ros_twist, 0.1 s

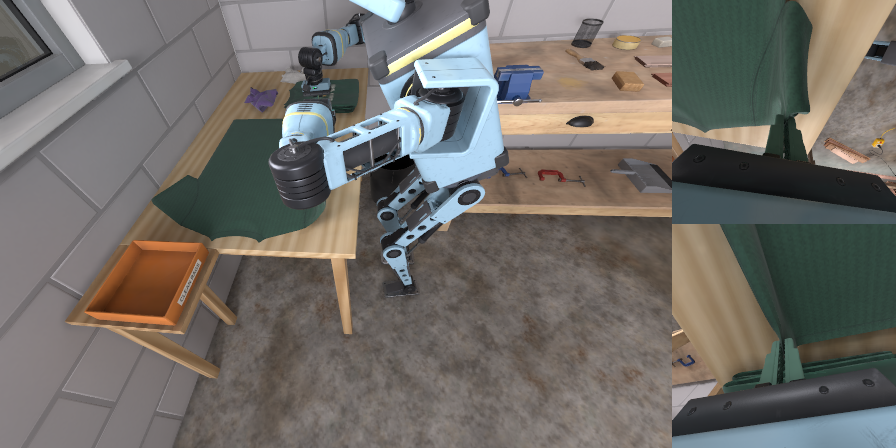R 361 -336 860, -7 0 -100, 99 -13 -7, 5. L 337 175 899, 3 22 -98, -99 13 0, 4. Base. Camera 256 821 1481, 6 -63 -77, -100 1 -8

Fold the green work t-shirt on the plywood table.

right_twist: {linear: {x: 0.042, y: -0.005, z: 0.034}, angular: {x: 0.02, y: 0.14, z: 0.00}}
right_gripper: {position: 0.007}
left_twist: {linear: {x: 0.108, y: -0.014, z: 0.084}, angular: {x: -0.12, y: 0.01, z: 0.00}}
left_gripper: {position: 0.006}
cmd_vel: {linear: {x: 0.000, y: 0.000}, angular: {z: 0.00}}
